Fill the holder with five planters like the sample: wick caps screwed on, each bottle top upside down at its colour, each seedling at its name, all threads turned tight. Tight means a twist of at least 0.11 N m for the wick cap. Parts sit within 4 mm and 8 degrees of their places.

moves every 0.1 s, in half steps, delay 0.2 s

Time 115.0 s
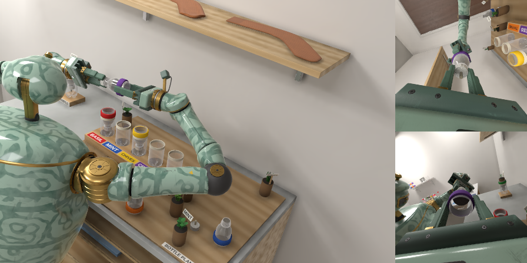C531 R454646549408500539538520590056e536665465 L441646555592500462519586547030e324672582

R499498499497500503497
R499500499477500511497
R499500499453500520497
R499498499430500530497
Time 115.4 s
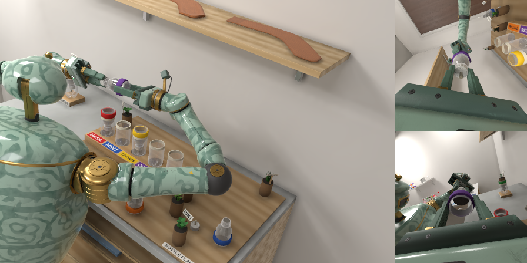C531 R454646549408500539537528589056e535664464 L441646555592500462519586547030e324672582

R499498499411500537497
R499498499405500539497
R499500499404500541500e499478493
R499500499404500541497
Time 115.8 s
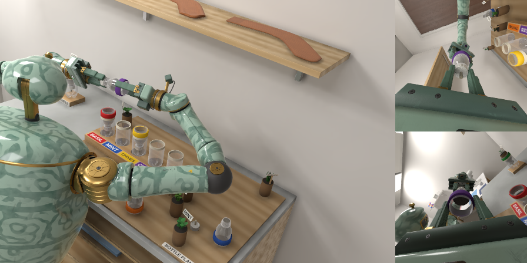C531 R454646549408500539526574562056e535663464 L441646555592500462519586547030e324673582

R499498499404500541500
R499500499402500539497
R499498499404498541497e495476494
R499498499404498541500
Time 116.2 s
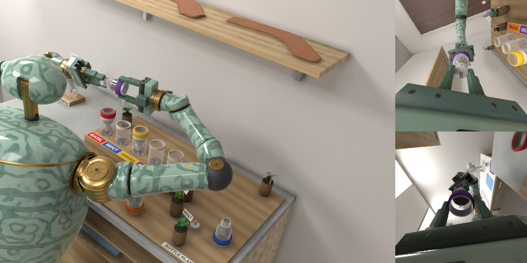C531 R454646549408500539498600497056e535659463 L441646555592500462519586547030e324672582

R499498499405500539500
R499498499402500539500
R500500497402498539497e495476494
R499500499405498539497
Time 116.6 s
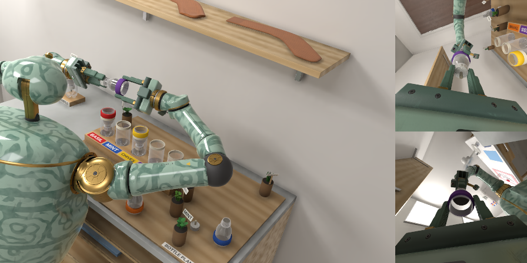C531 R454646549408500539471569433056e534654462 L441646555592500462519586547030e324673582

R499500499405500539500
R499500499404500541500
R499498499404498541500e499494501
R500498500404498541500e501504504
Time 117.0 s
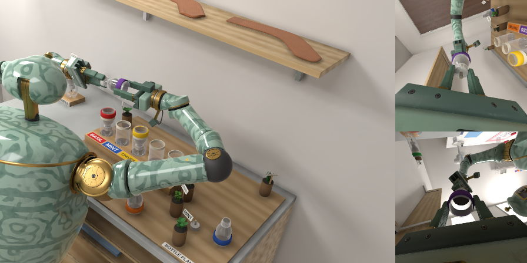C531 R454646549408500540460499408056e533650460 L441646555592500462519586547030e324672582

R500500497404498541500e501504501
R500500497402498542500e501504501
R499498499407498541500
R499498499417500537500
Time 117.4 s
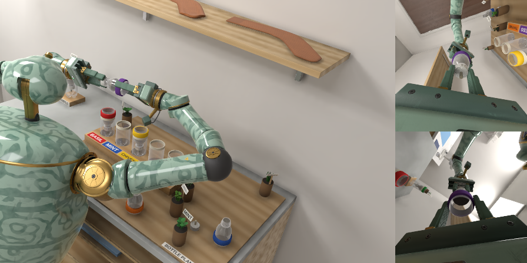C531 R454646549408500539472429435056e532649461 L441646555592500462519586547030e324672582

R499498499431500529500
R500498497457500518500
hold
R499500499497500503497
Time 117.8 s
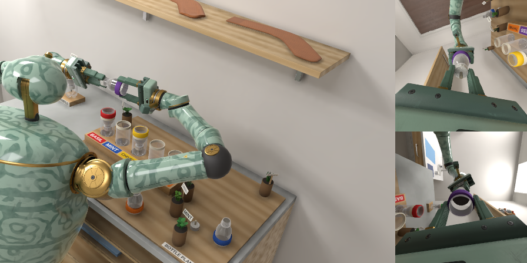C531 R454646549408501539493401486056e531646460 L441646555592500461519587546030e324673582

R499498499500500500497
R499498499500500500497
R499498499500498500497
R499500499500498500497
